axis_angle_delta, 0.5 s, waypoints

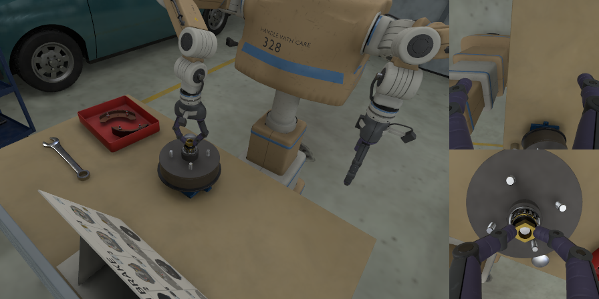R 425 -139 167, 0 0 -100, 34 -94 0, 18, tips 0 -17 145, 0 18 146. L 311 312 257, 0 -2 -100, 100 8 0, 126, tips 0 75 146, 0 -74 146. Base. Camera 975 299 744, -66 -37 -65, -55 83 8

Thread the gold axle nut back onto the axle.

right position: 0.0 0.1 -0.2; rotation: 0.00 0.00 -1.00 60.1; gripper: 0.3; thumb: 0.0 1.4 -0.6; index: 0.0 -2.2 -0.9
left position: 0.0 0.0 0.0; thumb: 0.0 0.0 0.0; index: 0.0 0.1 0.1
base: 0.0 0.0 0.0
